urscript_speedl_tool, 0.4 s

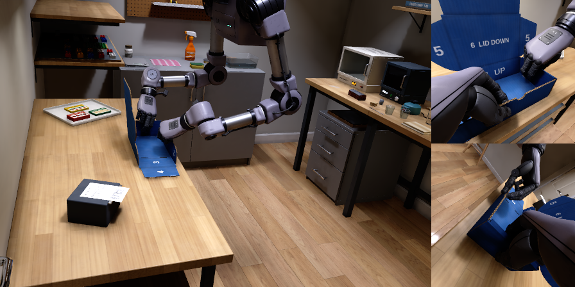R -231 628 1516, -25 96 -7, 33 2 -95, 6, tips 14 36 124, 21 57 124, 5 57 124, -12 43 56, -28 40 51. L -123 611 1405, -10 83 55, 99 1 16, 0, tips 15 -39 124, 21 -52 125, 5 -50 123, -12 -43 55, -28 -40 51. Base. Camera 1485, 4 40 92, 99 -11 0

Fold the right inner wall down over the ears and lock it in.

speedl(in_tool([0.000, 0.000, 0.000, 0.00, 0.00, 0.00]), a=5) # right
rq_move(254) # right
set_thumb([0.000, 0.002, 0.001]) # right
set_index([0.000, 0.000, 0.000]) # right
set_middle([0.000, -0.002, -0.002]) # right
set_ring([0.000, 0.000, 0.000]) # right
set_little([0.000, 0.000, 0.000]) # right
speedl(in_tool([-0.001, -0.004, -0.001, 0.00, 0.00, 0.00]), a=5) # left
rq_move(255) # left
set_thumb([0.004, -0.001, 0.000]) # left
set_index([0.000, 0.000, 0.000]) # left
set_middle([0.000, 0.005, -0.003]) # left
set_ring([0.000, 0.000, 0.000]) # left
set_little([0.000, 0.000, 0.000]) # left
set_base([0.000, 0.000, 0.000])
